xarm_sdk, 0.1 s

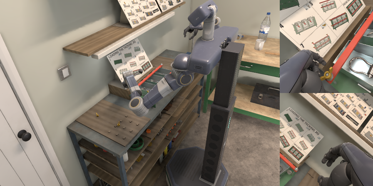R 330 -429 399, 47 13 -88, 85 23 48, 30, tips 15 24 125, 24 69 125, 6 69 125, -10 40 66, -21 40 59. L 533 103 136, -12 -21 -97, -87 50 0, 51, tips 15 -2 125, 15 -92 125, 7 -43 74, -10 -40 66, -21 -39 60. Base. Camera -337 1158 1038, 50 -65 -57, -82 -56 -7
right.set_servo_cartesian([330.4, -429.0, 398.5, 151.0, 0.0, 104.9])
right.set_gripper_position(266)
right.move_thumb(15.4, 24.1, 124.7)
right.move_index(24.0, 69.0, 125.5)
right.move_middle(6.3, 69.3, 124.8)
right.move_ring(-9.7, 40.4, 65.8)
right.move_little(-21.1, 39.5, 59.4)
left.set_servo_cartesian([533.0, 102.9, 135.8, -179.9, -13.9, -119.8])
left.set_gripper_position(448)
left.move_thumb(15.1, -1.9, 124.6)
left.move_index(15.2, -91.9, 125.3)
left.move_middle(6.5, -43.1, 73.7)
left.move_ring(-9.9, -40.2, 65.8)
left.move_little(-21.4, -38.8, 59.5)
base.move(0.0, 0.0, 0.0)

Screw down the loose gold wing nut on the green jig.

right.set_servo_cartesian([330.3, -428.9, 398.6, 151.1, 0.0, 104.9])
right.set_gripper_position(267)
right.move_thumb(15.4, 23.5, 124.5)
right.move_index(23.9, 69.1, 125.5)
right.move_middle(6.3, 69.2, 124.8)
right.move_ring(-9.7, 40.4, 65.4)
right.move_little(-20.8, 39.6, 59.5)
left.set_servo_cartesian([532.1, 103.3, 139.7, -180.0, -13.9, -119.8])
left.set_gripper_position(446)
left.move_thumb(15.9, -2.3, 124.2)
left.move_index(15.8, -91.8, 125.3)
left.move_middle(6.5, -43.2, 73.5)
left.move_ring(-9.9, -40.1, 65.8)
left.move_little(-21.0, -39.1, 59.6)
base.move(-0.1, 0.1, 0.0)
